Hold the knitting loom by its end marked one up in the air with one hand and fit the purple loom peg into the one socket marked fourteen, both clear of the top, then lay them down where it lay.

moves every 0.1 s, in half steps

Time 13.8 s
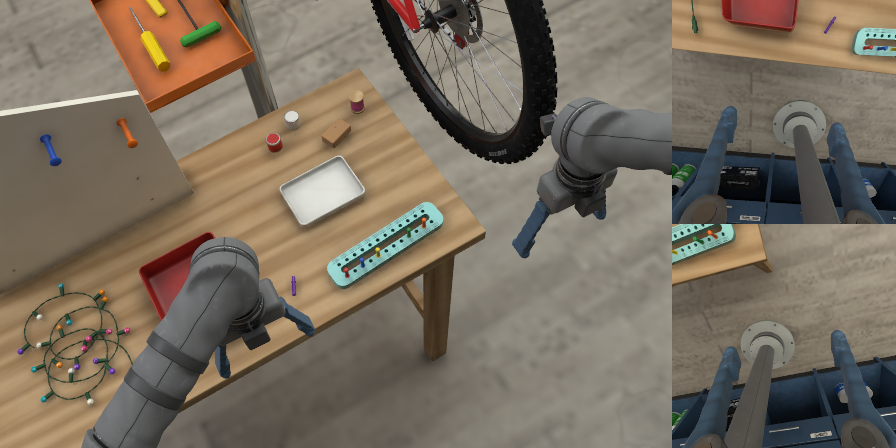C561 R562754378500600500590500544124e643693357 L448754334500600500590500544124e409707262

L500500500500500500460
L500510512502502501460
L500524528503506502460
L500546551506512501500
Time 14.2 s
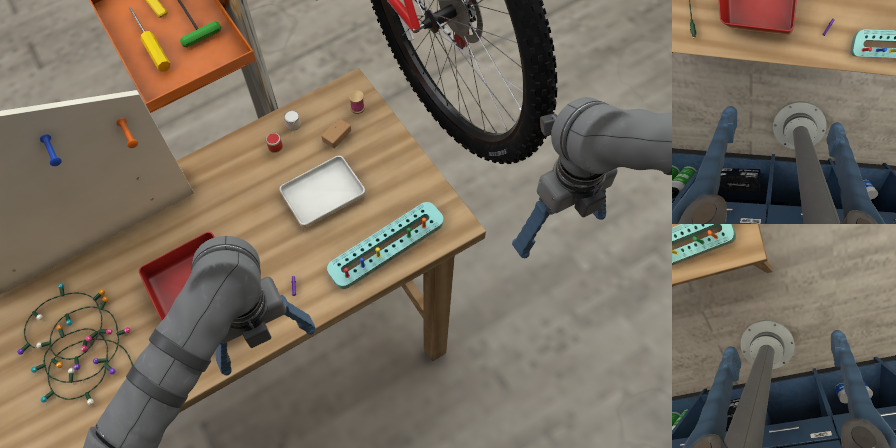C561 R562754378500600500590500544124e643693357 L447755336500600501591500542117e409708263

L501564573509518501500
L500578589512522503460
L501584596514524504460
L501588599514524504460
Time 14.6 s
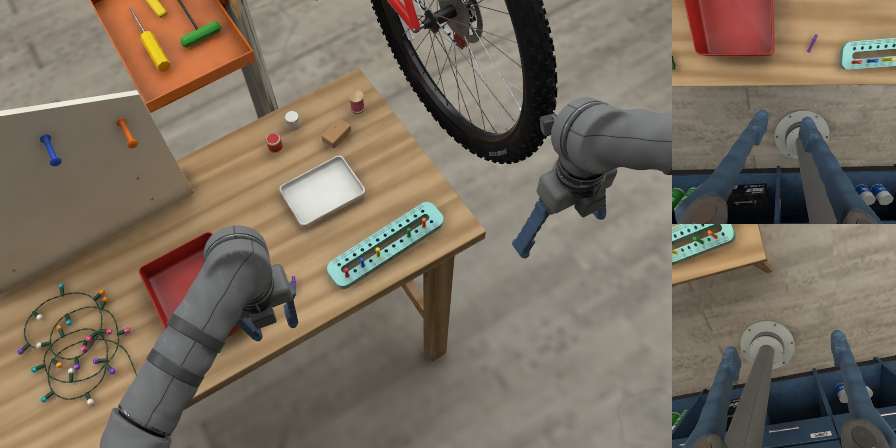C561 R562754378500600500590500544124e643693357 L447767350499600506595499532037e412715271

L500588600514524504476
L500588600514524504500
L500588600516524505500
L500588600516524505500
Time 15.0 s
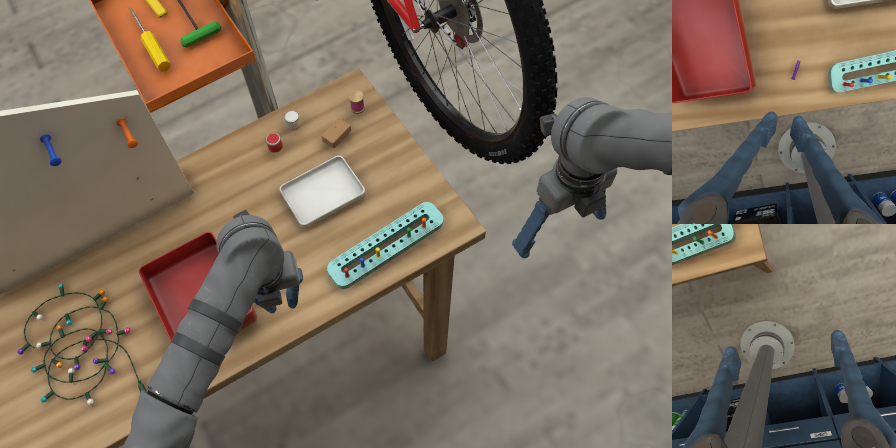C561 R562754378500600500590500544124e643693357 L448781366499599512598499519020e418725279

L500588600516524505500
L499578591514520504500
L501562573512516503500
L500540547511512502500
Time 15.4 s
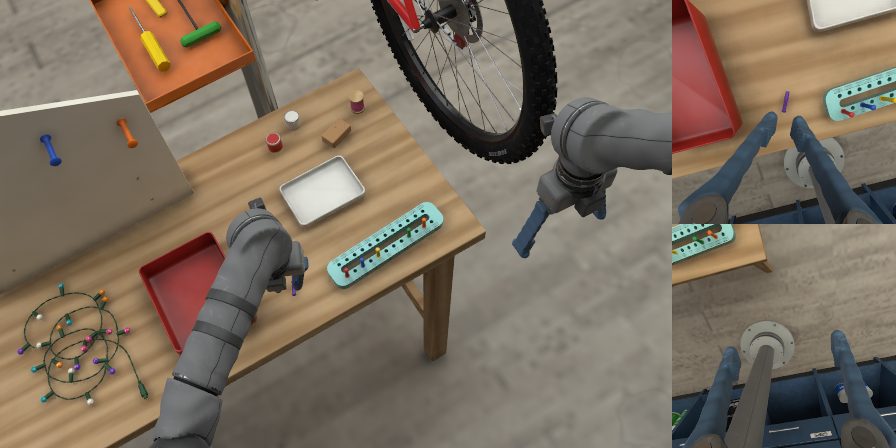C561 R562754378500600500590500544124e643693357 L448793379499598518600499508020e424734287

L501520526
hold
L500502504
hold
hold
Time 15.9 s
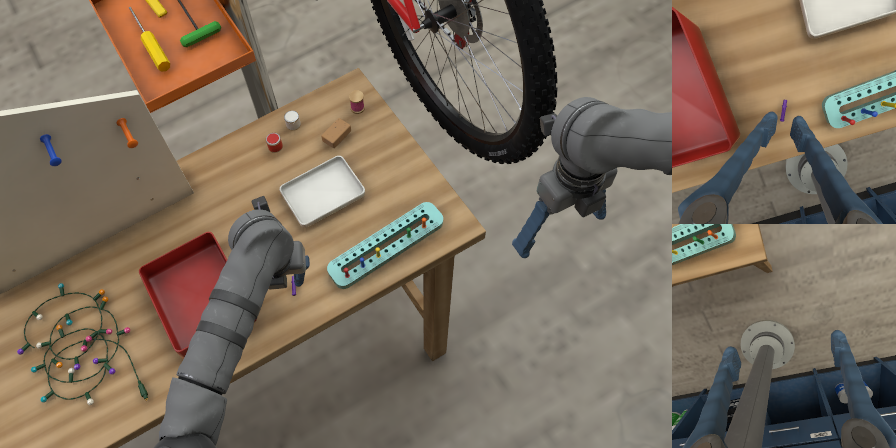C561 R562754378500600500590500544124e643693357 L448795381499598521600500506020e426736287

L500510500
L500520500
L500536500
L502548501
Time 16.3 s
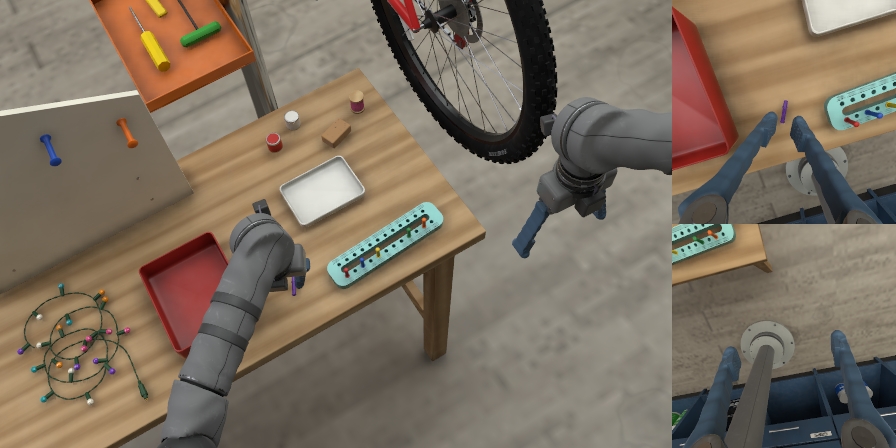C561 R562754378500600500590500544124e643693357 L448798381499598521600500506020e426737287

L499556502
L501556503
L499548502
L500536500500498500492
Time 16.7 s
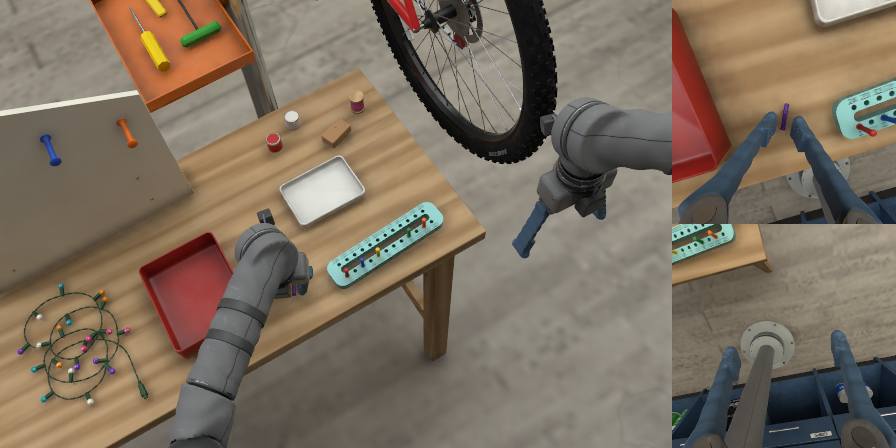C561 R562754378500600500590500544124e643693357 L448807382499598521600500506020e428741287

L500524500
L500516500
L500510500
hold
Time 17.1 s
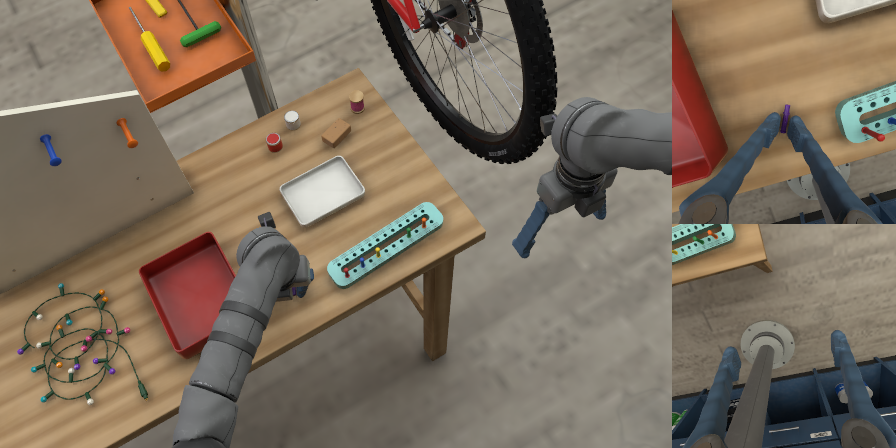C561 R562754378500600500590500544124e643693357 L448809382499598521600500507012e428742287

L500504500500500500488
hold
hold
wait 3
R502506504502500501460 L500478500
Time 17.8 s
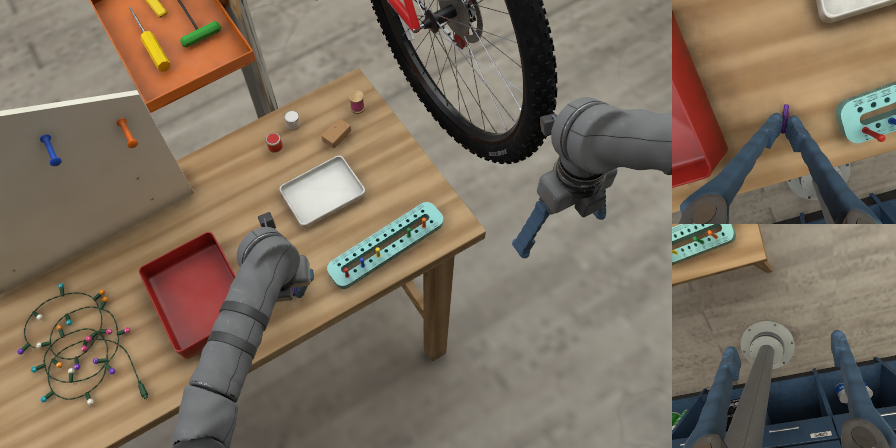C561 R562754378500600500590500544124e643693357 L447809382499598521600500507006e428742287

R503510507502502501460 L502450501
R507518511503504502460 L505412503
R508524514506506501500 L519392507
R510528518506506501500 L550406521499498502500
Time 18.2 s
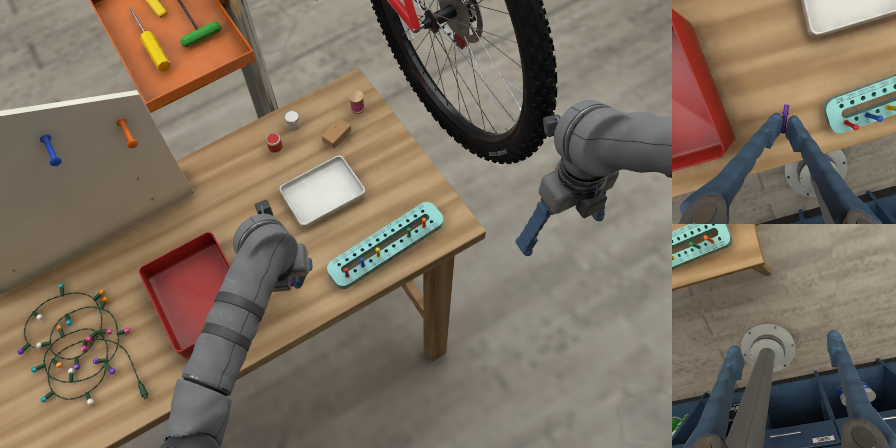C561 R563757380499600502591500542103e644695356 L449796382499598521600500507006e427738288

R510530518508506502460 L587438534499496502500
R512530519507506504460 L615470546499494502500
R512530519507506504460 L628488551500492500500
R512528519508506502460 L633494554500492500500
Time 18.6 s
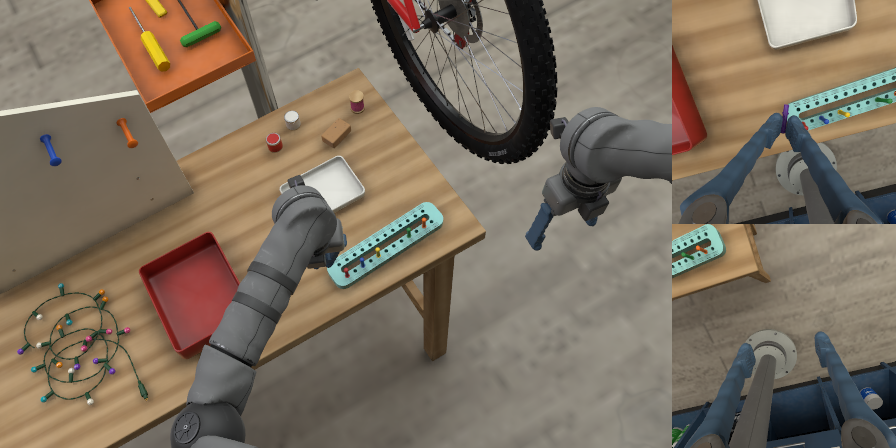C561 R565762383498600506592500539083e646698356 L466791389498598521599500510006e433735298

R510530518506504501460 L634500553500492500500
R510530518506506501460 L636500554500492500500
R512530519507506504471 L635500551501492498500e597504572
R512530519508506502500 L634498553503492499500
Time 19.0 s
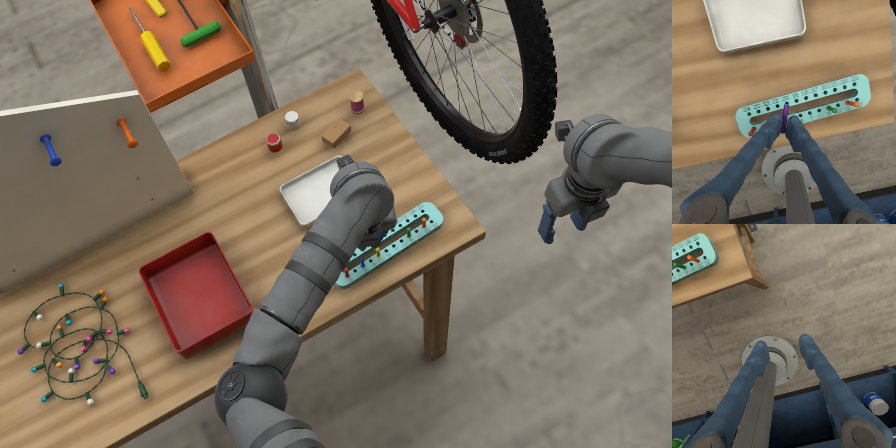C561 R567766386497600509593500536035e648702356 L487791398497598520599500515006e447734310

R512530519507506504500 L634500553503492499500
R510528518508504502500 L636500554502492501500
R510530518508506502500 L636500554502492501500
R512528519508506502500 L636498554502492501500
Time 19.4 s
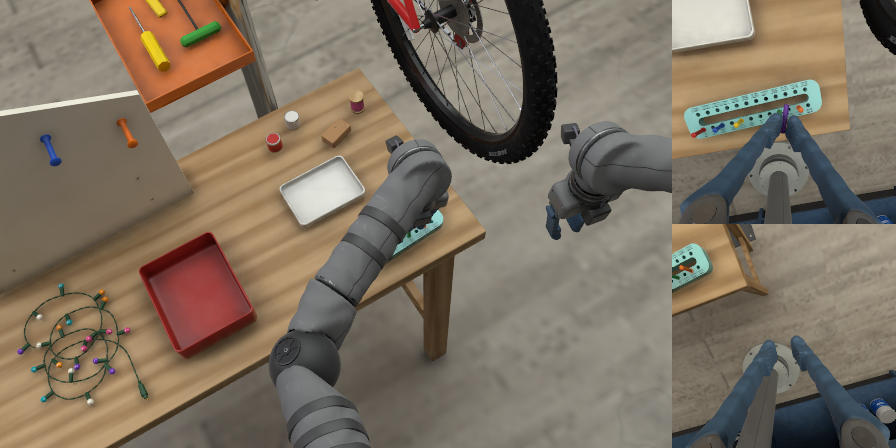C561 R568771389496599513594499533020e650705355 L509791406496598520598500519006e465733321

R512530519506506501500 L632502552502492501500
R512530519505506503500 L621522547503494499500
R509530520507506504500 L604548541503494499500
R509528520507506504500 L570586528
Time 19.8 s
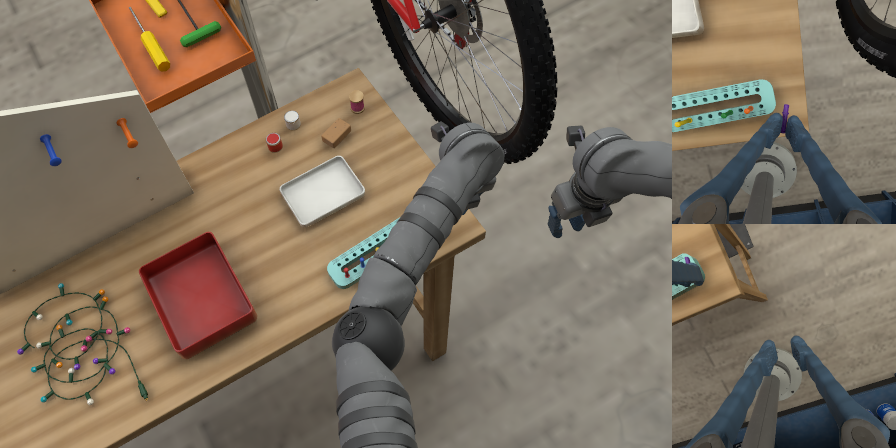C561 R570776392495599516595500530020e652708354 L527795414495598520597500523006e488731327

R510528518508504502500 L537610515
R510524515506504501500 L513596506
R507518511 L501564503
R505512508 L497532501
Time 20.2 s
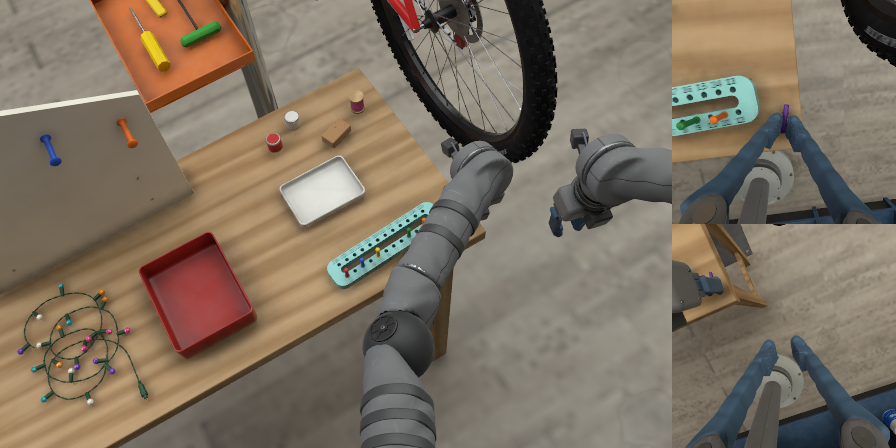C561 R572779394495598519596500528020e654711353 L531808415495598521597500524006e498735327

R502504504502502501500 L497512501500500500500
hold
L500502500
hold
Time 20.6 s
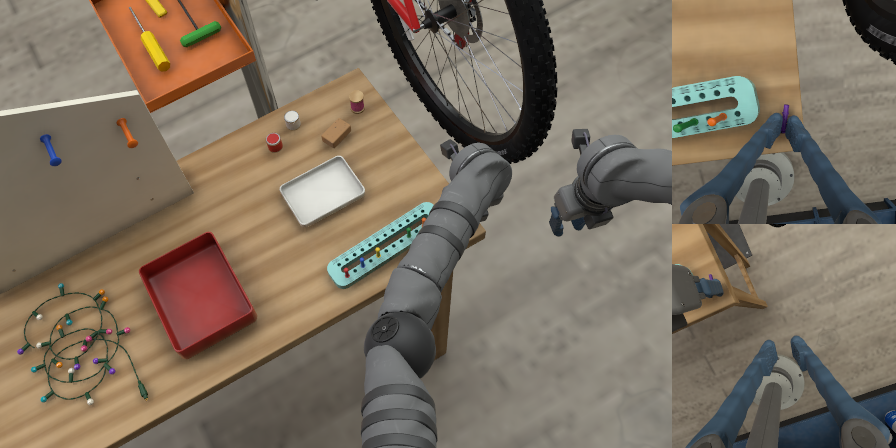C561 R572780395494598520596500527020e654711353 L530809415495598520597500523006e498735327

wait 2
L500500500500500500516
R497502501 L500498500
R493504503
R487506506 L500494500
R478508510 L502474501
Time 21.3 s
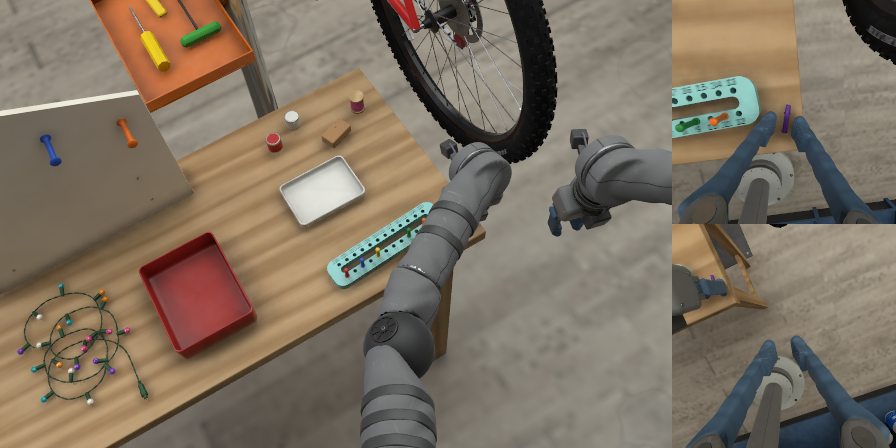C561 R571780395494598520596500527020e653712353 L530809415495598520597500523022e498735327

R473510514 L500450500500498500540
R467512515 L490418497499492497540
R465512516 L480404490497482493540e450464510
R465514516 L467416485496472488500
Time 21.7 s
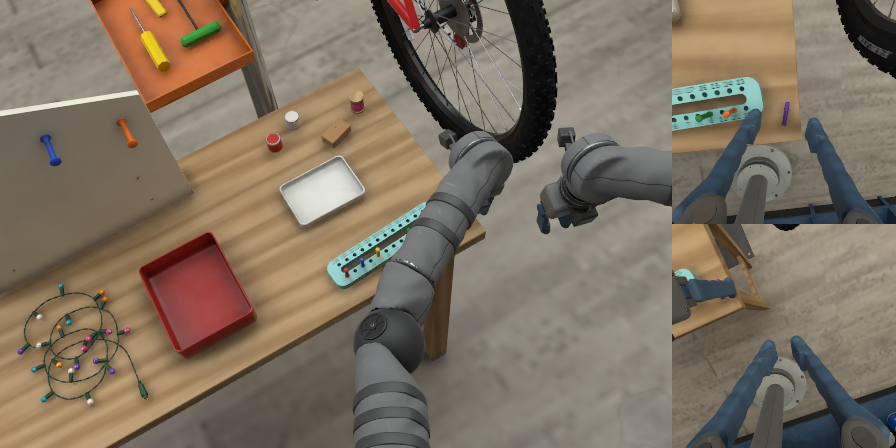C561 R566782397494598520596500527020e648713355 L529799415496598520596499527062e493732327

R465512516 L459442480493462484500
R466514517 L451470477491456483500
R466512517 L448488478491452480500
R466512517 L446498477491452480500
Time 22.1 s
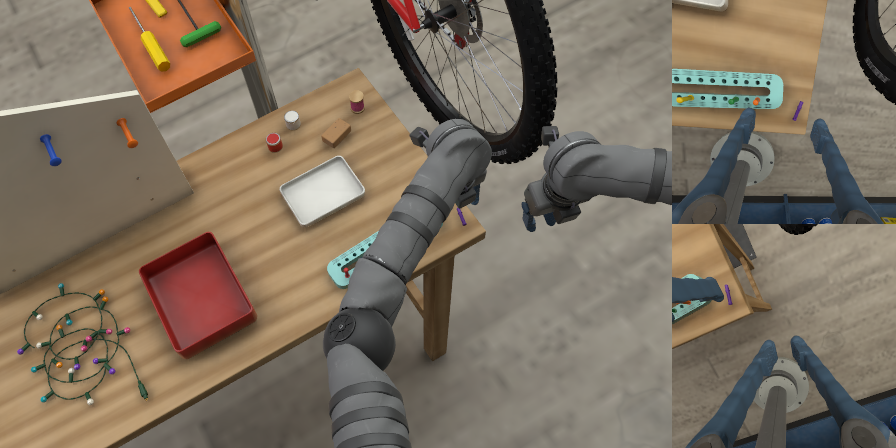C561 R561784400494598520596500527020e642714357 L523791411500599516588492547078e483731327

R464512518 L446502477491452480500
R464512518 L449504476492454481500
R465512516 L449502476492454481500
R465512516 L449504476492454481500
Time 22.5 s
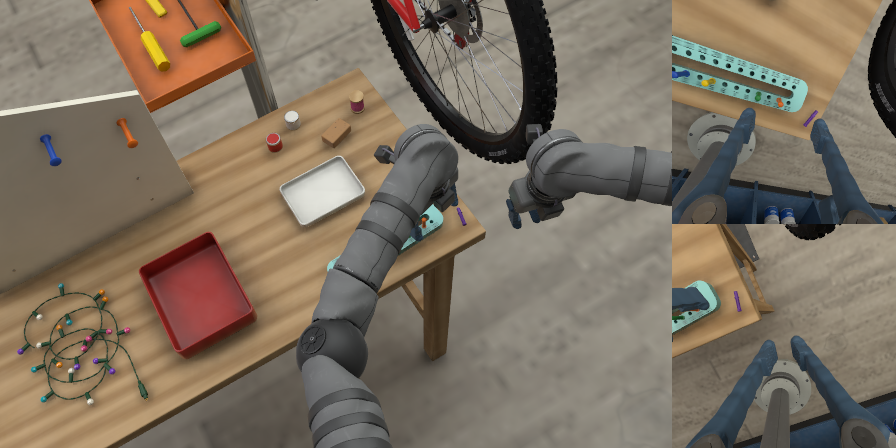C561 R555786403494598520596500527020e636715359 L514791408507599513571486569078e474733324

R465512516 L449502476491452480500
R465514516 L448504478491452480500
R466514517 L448502478491452480500
R465514516 L448502478492452481500
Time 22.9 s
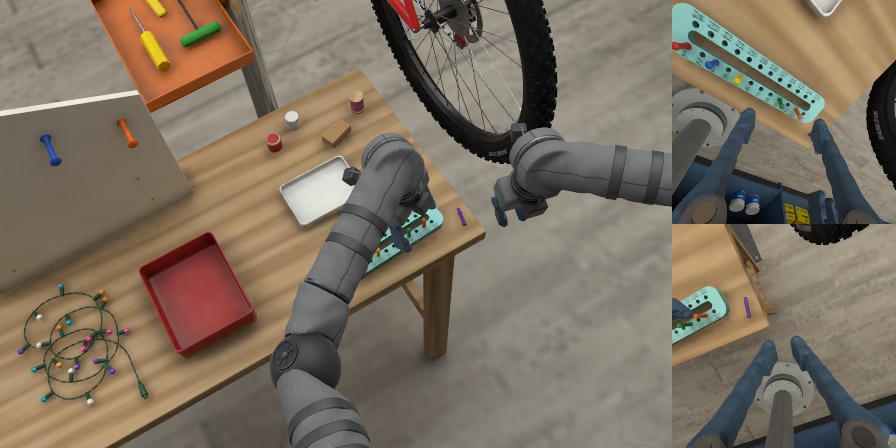C561 R550788405494598520596500527020e630717360 L506792404514598512549483585078e464735320

R465512519 L449502476492452481500
R464512518 L449504476492452481500
R465512519 L448504478492454481500
R465512516 L448504478492454481500
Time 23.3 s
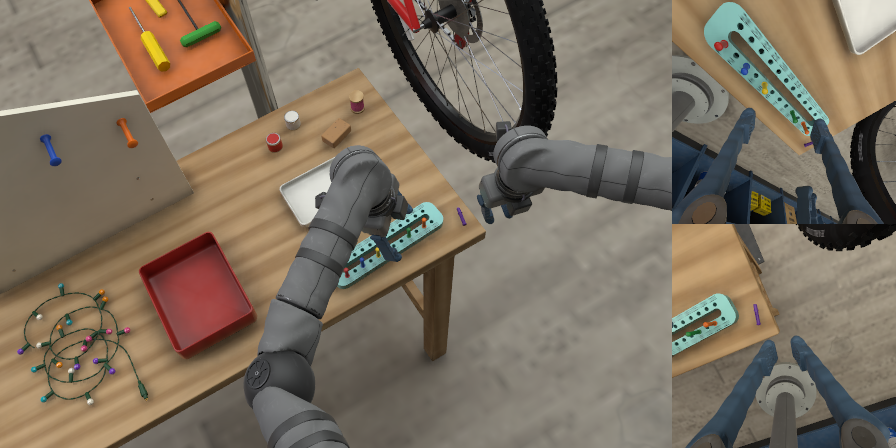C561 R544790408494598520596500527020e623718361 L498792400521597512523483596078e455737315

R465512516 L448502478492454481500
R465512516 L448502478491452480500
R465512516 L448502478492452481500
R466512517 L450504479494452480500
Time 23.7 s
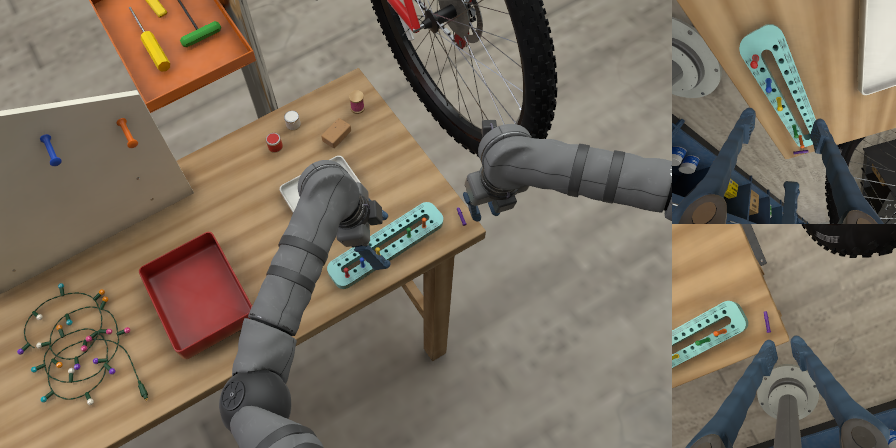C561 R539792411494598520596500527020e617720361 L490793397527595515496486599078e447739308

R466512517 L448504478494452480500
R465512516 L447502480494454480500
R466512517 L448502478492454481500
R470510515 L448502478492454481500
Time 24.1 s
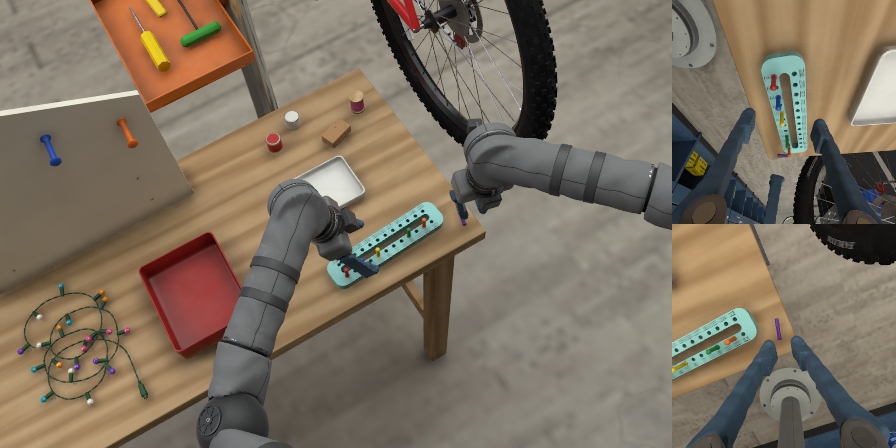C561 R533794413494598520596500527020e610721360 L481793394533593519469491595078e439741301

R478508510 L450502479492454481500
R487504506 L456502483493460484500
L468500488496470488500
hold
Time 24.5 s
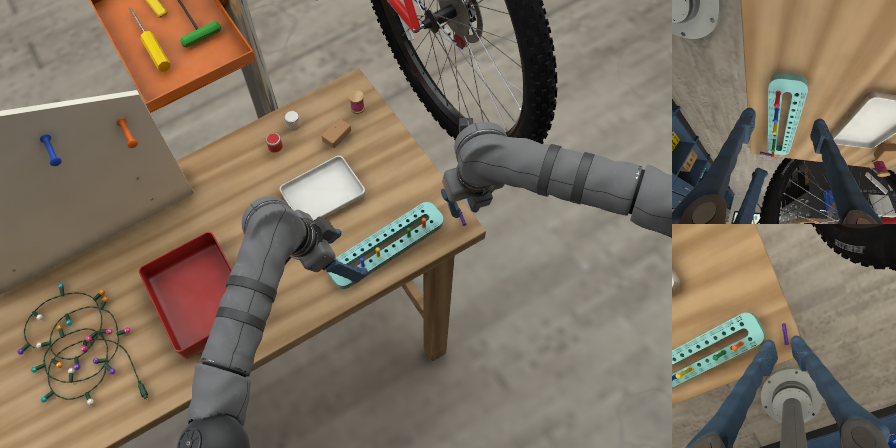C561 R530795414494598520596500527020e606722360 L474793391536590524448498585078e433741294

L490502497498492496500
hold
hold
L500500500
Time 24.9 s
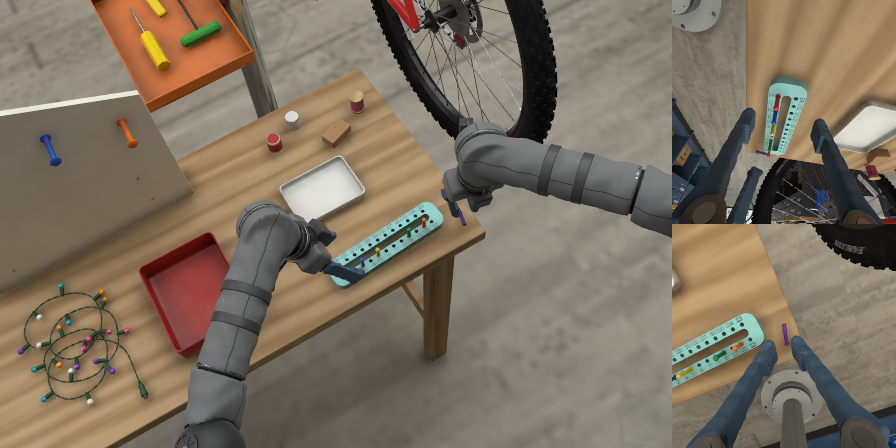C561 R530795415494598520596500527020e606722360 L473794390537590524445500584078e432741293

hold
R500506500 L500504500
R500516500 L500514500
R502530501 L500528500
R502544501 L500542500
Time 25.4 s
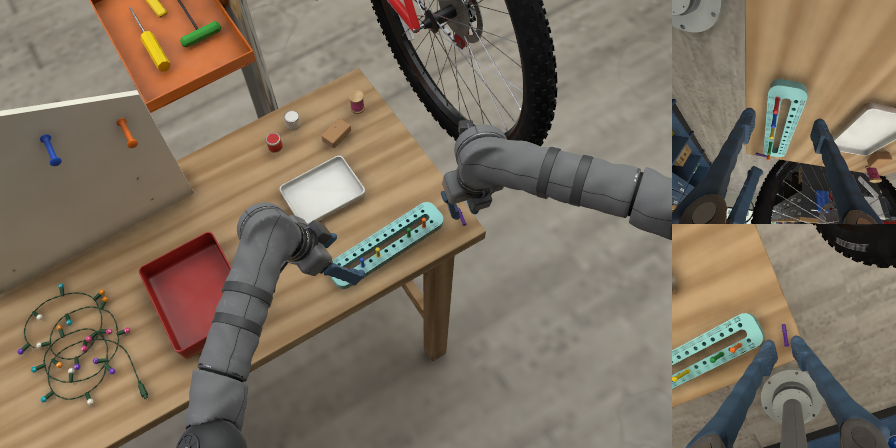C561 R530798415494598520596500527020e606723360 L473796390537590524445500584078e433742293

R501552503 L500552500
R501556503 L503558499
R501552503500502500500 L502554501
R502542501 L502542501
